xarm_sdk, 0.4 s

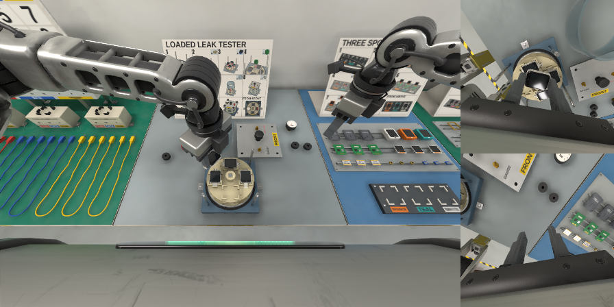R 399 -290 198, 0 0 -100, 71 -71 0, 40. L 319 48 178, 1 0 -100, 81 -59 0, 41. Base. Head 0 58. Camera 109 0 527, 53 0 -85, 0 -100 0
right.set_servo_cartesian([399.2, -289.9, 198.4, -179.8, 0.1, 45.0])
right.set_gripper_position(308)
left.set_servo_cartesian([318.6, 48.2, 177.6, 179.9, -0.4, 53.9])
left.set_gripper_position(316)
base.move(0.0, 0.0, 0.0)
head.move(0.0, 58.0)

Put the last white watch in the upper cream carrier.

right.set_servo_cartesian([399.2, -289.9, 198.5, -179.8, 0.1, 45.0])
left.set_servo_cartesian([264.3, 7.0, 157.4, 180.4, -0.5, 9.1])
left.set_gripper_position(240)
base.move(0.1, 0.0, 0.0)
head.move(0.1, 58.0)
